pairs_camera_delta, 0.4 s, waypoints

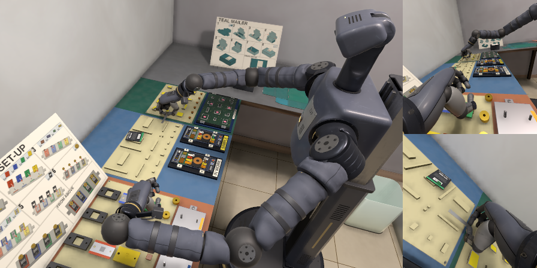R -162 -87 1250, -14 71 69, -98 -19 0, 0, tips 18 35 106, 19 54 108, 7 44 67, -10 42 59, -22 41 54. L -134 199 862, 38 34 86, 17 89 -42, 5, tips 17 -33 106, 18 -62 108, 6 -43 75, -10 -40 66, -21 -39 59. Base. Camera 790, 10 -76 -65

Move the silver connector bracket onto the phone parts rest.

R: position x=-16 y=+11 z=+39 rotation rx=+0.2 ry=-0.1 rz=+0.3 thumb thumb_x=+0 thumb_y=+3 thumb_z=-1 index index_x=+1 index_y=-4 index_z=-2 middle middle_x=+0 middle_y=+0 middle_z=+1 ring ring_x=+0 ring_y=+0 ring_z=+1 little little_x=+1 little_y=-1 little_z=+1 | L: position x=+0 y=+0 z=+0 rotation rx=-0.3 ry=+0.1 rz=+0.0 grip=+1 thumb thumb_x=+0 thumb_y=+0 thumb_z=+0 index index_x=+0 index_y=+0 index_z=+0 middle middle_x=+0 middle_y=+0 middle_z=+0 ring ring_x=+0 ring_y=+0 ring_z=+0 little little_x=+0 little_y=+0 little_z=+0 | base forward=+0 left=+0 turn_left=+0.0
